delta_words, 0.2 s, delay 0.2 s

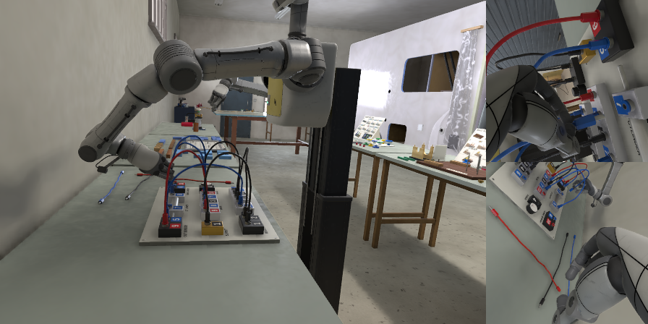R -153 75 1708, -42 91 5, -11 0 -99, 12, tips 16 30 122, 18 71 124, 7 47 80, -11 43 71. L -217 262 988, 54 53 65, -76 -3 65, 0, tips 18 -43 122, 20 -56 124, 7 -48 68, -11 -46 60. Base. Camera 400, 1 20 98, 100 -5 0

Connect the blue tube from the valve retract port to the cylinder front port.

R right 0 close 1t500499500i500500500m500500500r500500500 L right 3 down 28 tipright 1t504474487i505524483m500500500r500500500 B500500500
